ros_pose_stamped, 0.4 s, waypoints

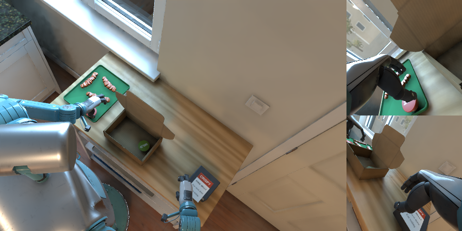R 389 -242 143, 15 30 -94, 76 58 30, 40, tips 15 19 124, 21 74 125, 4 74 125. L 343 286 89, 22 4 -98, -93 -29 -22, 68, tips 15 -5 124, 21 -89 125, 4 -88 125. Base. Camera 111 -280 1318, 36 23 -90, 75 -65 13
right_pose: {position: {x: 0.3888, y: -0.2421, z: 0.1430}, orientation: {x: 0.428, y: 0.888, z: 0.170, w: 0.002}}
right_gripper: {position: 0.0398}
right_thumb: {thumb_x: 0.0152, thumb_y: 0.0192, thumb_z: 0.1241}
right_index: {index_x: 0.0211, index_y: 0.0742, index_z: 0.1253}
right_middle: {middle_x: 0.0042, middle_y: 0.0739, middle_z: 0.1251}
left_pose: {position: {x: 0.3425, y: 0.2861, z: 0.0887}, orientation: {x: -0.799, y: 0.591, z: -0.075, w: 0.082}}
left_gripper: {position: 0.0679}
left_thumb: {thumb_x: 0.0147, thumb_y: -0.0053, thumb_z: 0.1244}
left_index: {index_x: 0.0213, index_y: -0.0886, index_z: 0.1253}
left_middle: {middle_x: 0.0037, middle_y: -0.0878, middle_z: 0.1252}
base: {forward: 0.0000, left: 0.0000, turn_left: 0.000}

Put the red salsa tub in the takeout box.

right_pose: {position: {x: 0.3888, y: -0.2420, z: 0.1428}, orientation: {x: 0.428, y: 0.888, z: 0.171, w: 0.000}}
right_gripper: {position: 0.0411}
right_thumb: {thumb_x: 0.0154, thumb_y: 0.0188, thumb_z: 0.1242}
right_index: {index_x: 0.0210, index_y: 0.0738, index_z: 0.1253}
right_middle: {middle_x: 0.0042, middle_y: 0.0741, middle_z: 0.1252}
left_pose: {position: {x: 0.3179, y: 0.3246, z: 0.0778}, orientation: {x: -0.795, y: 0.605, z: -0.030, w: 0.036}}
left_thumb: {thumb_x: 0.0149, thumb_y: -0.0047, thumb_z: 0.1243}
left_index: {index_x: 0.0213, index_y: -0.0889, index_z: 0.1253}
left_middle: {middle_x: 0.0038, middle_y: -0.0880, middle_z: 0.1252}
base: {forward: -0.0001, left: -0.0007, turn_left: 0.000}
